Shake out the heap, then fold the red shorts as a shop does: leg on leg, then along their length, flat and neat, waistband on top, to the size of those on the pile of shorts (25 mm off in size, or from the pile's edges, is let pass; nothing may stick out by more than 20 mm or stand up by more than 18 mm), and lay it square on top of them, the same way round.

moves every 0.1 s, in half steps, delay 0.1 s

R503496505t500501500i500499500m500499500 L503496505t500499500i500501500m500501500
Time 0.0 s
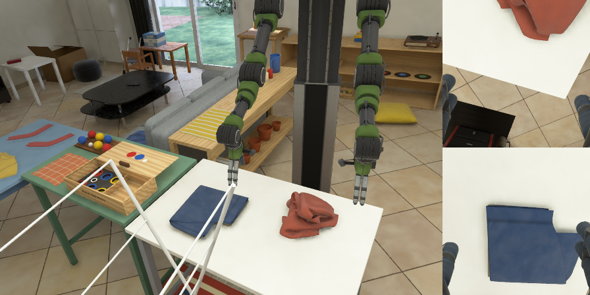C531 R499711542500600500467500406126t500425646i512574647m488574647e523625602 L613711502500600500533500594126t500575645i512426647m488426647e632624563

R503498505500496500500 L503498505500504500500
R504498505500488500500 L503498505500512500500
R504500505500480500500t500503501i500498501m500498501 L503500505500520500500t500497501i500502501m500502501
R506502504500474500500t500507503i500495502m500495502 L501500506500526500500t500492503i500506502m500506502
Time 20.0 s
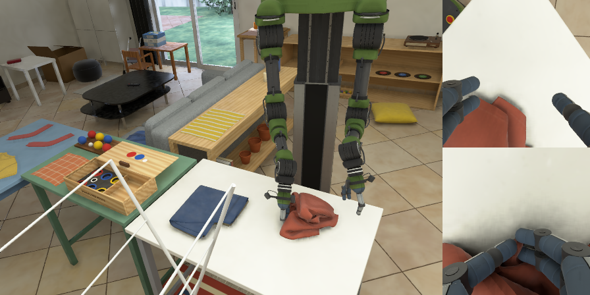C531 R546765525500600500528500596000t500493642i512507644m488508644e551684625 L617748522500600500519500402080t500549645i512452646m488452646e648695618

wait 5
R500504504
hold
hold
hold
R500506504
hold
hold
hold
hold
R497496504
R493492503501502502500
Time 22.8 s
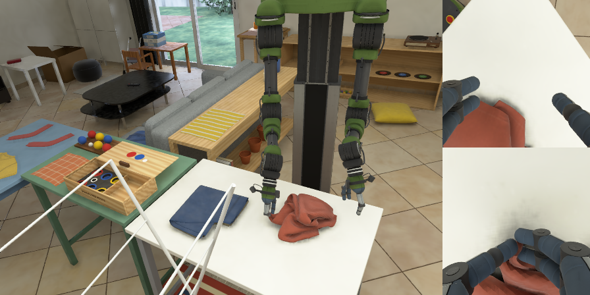C531 R528757526500600500538500593000t500493641i512507644m488508644e546685627 L617748522500600500519500402080t500549645i512452646m488452646e648695618

R437478503498510501500
R440478504498510501500
R442480503500510500500
R444480502500508500500
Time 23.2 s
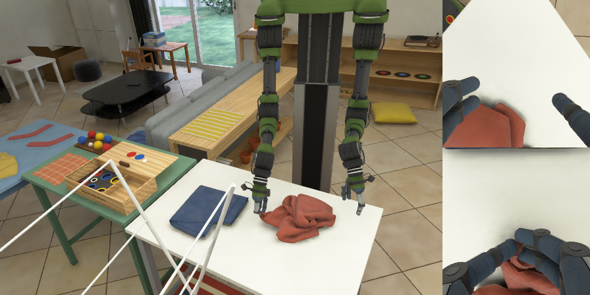C531 R518753526500600500543500590000t500493641i512507644m488507644e542685626 L617748522500600500519500402080t500549645i512452646m488452646e648695618

R448482502500508500500
R451484503500508500500
R457484502
R460486503501506502500
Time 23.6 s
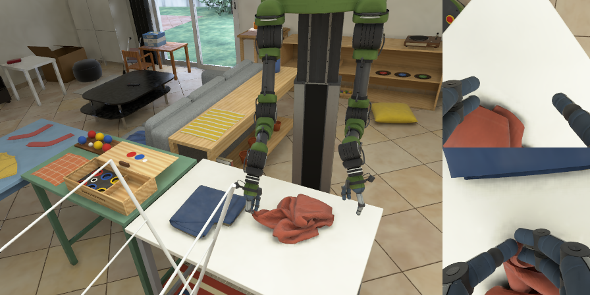C531 R510751526500600500547500588000t500493641i512507644m488507644e539684625 L617748522500600500519500402080t500549645i512452646m488452646e648695618

R466488503
R472490502500504500500
hold
hold
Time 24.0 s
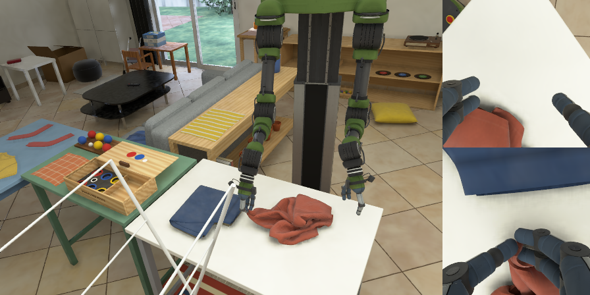C531 R505749526500600501549499587000t500493641i512507644m488507644e538683624 L617748522500600500519500402080t500549645i512452646m488452646e648695618

hold
hold
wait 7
R500492500498502501500
R498488496496502502500
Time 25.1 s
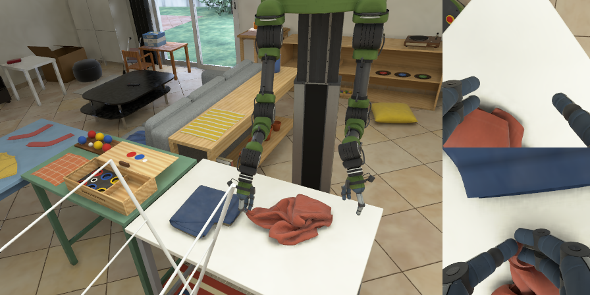C531 R505749526500600501549500587000t500494641i512507644m488507644e537683624 L617748522500600500519500402080t500549645i512452646m488452646e648695618

R498480492495502503500
R499474487492502502500
R496466482490502502500
R497462479488502503500
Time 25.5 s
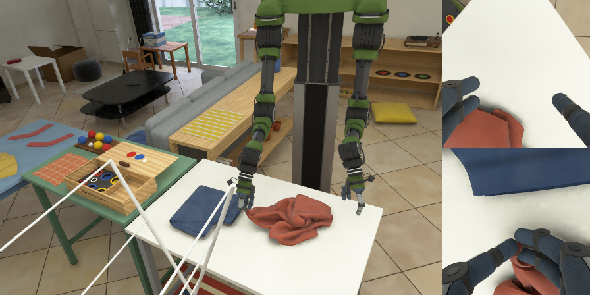C531 R504746524499600497550503587000t500494641i512507644m488507644e537683624 L617748522500600500519500402080t500549645i512452646m488452646e648695618

R495456476486502504500
R496452473485504505500
R495448471483504506500
R495446469483504506500
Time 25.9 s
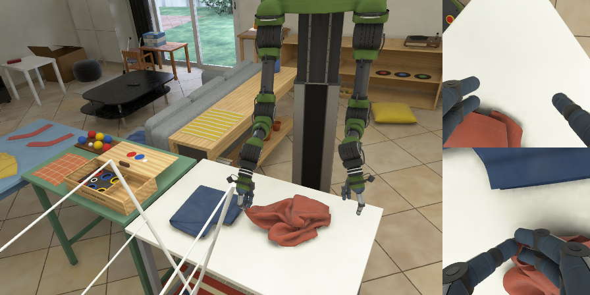C531 R504740520497600491551510586000t500494641i512507644m488507644e538683624 L617748522500600500519500402080t500549645i512452646m488452646e648695618

R494444468483504506500
R494442468482504504500
R494440468480504505500
R494440468480504505500
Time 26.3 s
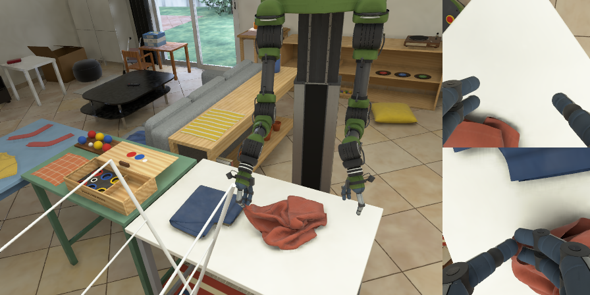C531 R502731514493598481552520583000t500493641i512507644m488507644e538683624 L617748522500600500519500402080t500549645i512452646m488452646e648695618

R493440466481504507500
R496442467483504506500
R496444467483504506500
R495446471482504504500
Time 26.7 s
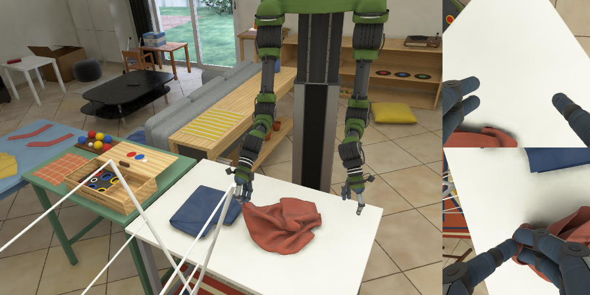C531 R501722509490595472553529579000t500493641i512507644m488507644e538682622 L617748522500600500519500402080t500549645i512452646m488452646e648695618

R496450473484502503500
R495454476485502505500
R496458478486502504500
R498464481488502503500
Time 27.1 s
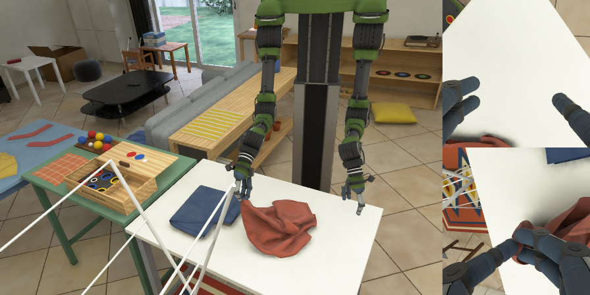C531 R500715504487592464553537576000t500494641i512507644m488507644e538681621 L617748522500600500519500402080t500549645i512452646m488452646e648695618

R499470483490502502500
R499476487
Rm500482491
hold
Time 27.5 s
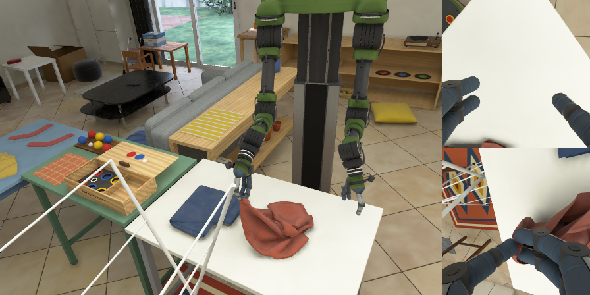C531 R500711501486591460554541574000t500494641i512507644m488507644e538680620 L617748522500600500519500402080t500549645i512452646m488452646e648695618

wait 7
R499496503
R499488503e499490498 L501490502e498492496
R499476503e499478498 L501478502e498478496
R501458502e499460498 L501460502e498462496
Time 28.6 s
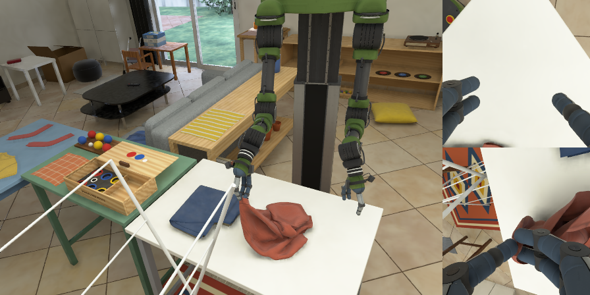C531 R500710501486591460554541574000t500493641i512507644m488507644e538679620 L617747522500600500519500402080t500549645i512452646m488452646e648694618

R502444504e499448498 L501444502e498450496
R502428504e500442496 L501430502e498442496
R502430504e498440496 L501430502e498442496
R501432502e498440496 L501434502e498442496
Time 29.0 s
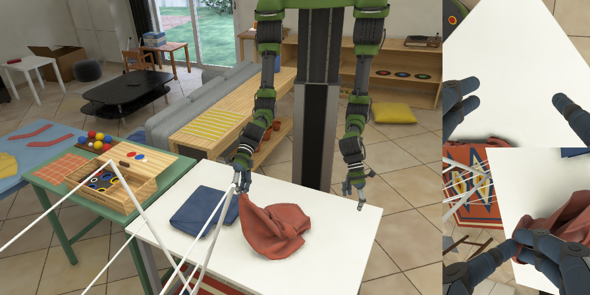C531 R500703501486591460554541574000t500493641i512507644m488507644e538674620 L617740522500600500519500402080t500549645i512452646m488452646e648689618

R501438502e498440496 L499440503e498442496
R499440503e499440498 L499442503e498442496
R499440503e499440498 L499442503e498440496
R499440503e499440498 L501442502e498440496
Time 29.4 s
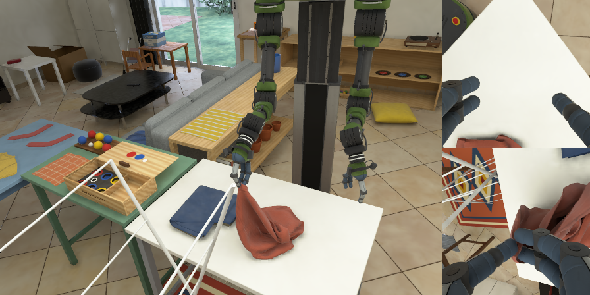C531 R500692501486591460554541574000t500493641i512507644m488507644e538663620 L617729522500600500519500402080t500549645i512452646m488452646e648678618

R501440502e499440498 L501442502e498440496
R501440502e499440498 L501442502e498440496
R501440502e499440498 L501440502e498440496
R501440502e499440498 L501442502e498440496
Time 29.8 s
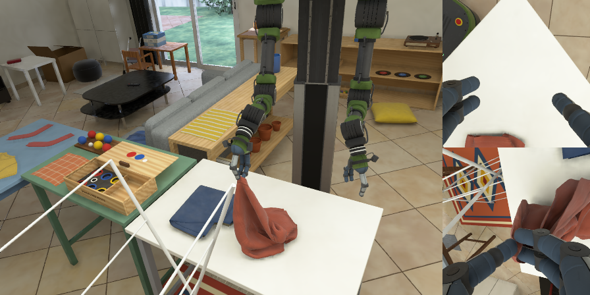C531 R500684501486591460554541574000t500494641i512507644m488507644e538654620 L617721522500600500519500402080t500549645i512452646m488452646e648669618

R502448504e500440500 L501448502e498440496
R502460504e500450500 L501462502e498450496
hold
hold
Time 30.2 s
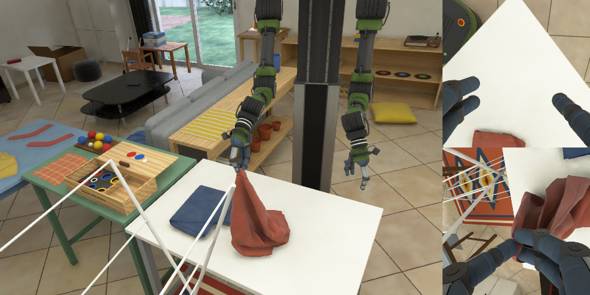C531 R500677501486591460554541574000t500494641i512507644m488507644e538647620 L617714521500600500519500402080t500549645i512452646m488452646e648662618

hold
hold
hold
hold
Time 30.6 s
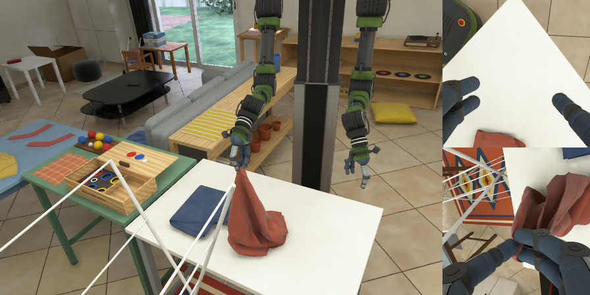C531 R500676501486591460554541574000t500494641i512507644m488507644e538645620 L617713521500600500519500402080t500549645i512452646m488452646e648660618

R505486506497500499500
R511476508496502500500
R518460511493502499500
R526448514493502499500
